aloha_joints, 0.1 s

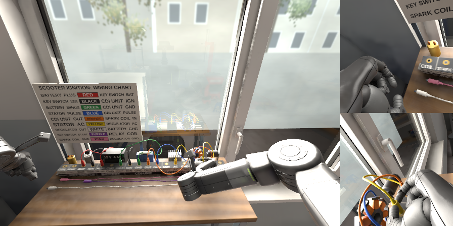R joints 94 19 -125 95 -154 98 22, 609 -180 58, 90 2 -43, 5 -100 6, 1, tips 20 36 106, 18 57 108, 7 45 63, -10 43 56, -22 42 51. L joints 117 79 -115 104 -121 72 -103, 483 489 123, 6 -6 -100, -71 -71 0, 6, tips 18 -32 106, 18 -63 108, 6 -44 74, -10 -40 66, -21 -39 59. Torso joints 275. Base. Camera 112 -1 548, 90 -3 -43, -3 -100 0
[2.046, 1.376, -2.012, 1.818, -2.108, 1.254, -1.790, 0.06, 0.018, -0.032, 0.106, 0.018, -0.063, 0.108, 0.006, -0.044, 0.074, -0.010, -0.040, 0.066, -0.021, -0.039, 0.059, 1.640, 0.338, -2.187, 1.650, -2.684, 1.704, 0.386, 0.01, 0.020, 0.036, 0.106, 0.018, 0.057, 0.108, 0.007, 0.045, 0.063, -0.010, 0.043, 0.056, -0.022, 0.042, 0.051, 0.275, 0.000, 0.000, 0.000]

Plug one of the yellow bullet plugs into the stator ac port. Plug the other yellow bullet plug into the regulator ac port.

[2.046, 1.374, -2.011, 1.816, -2.107, 1.254, -1.790, 0.06, 0.018, -0.032, 0.106, 0.018, -0.062, 0.108, 0.006, -0.044, 0.074, -0.010, -0.040, 0.066, -0.021, -0.039, 0.059, 1.624, 0.328, -2.191, 1.638, -2.685, 1.697, 0.392, 0.00, 0.020, 0.054, 0.095, 0.023, 0.040, 0.097, 0.007, 0.045, 0.063, -0.010, 0.043, 0.055, -0.022, 0.042, 0.050, 0.275, 0.000, 0.000, 0.000]
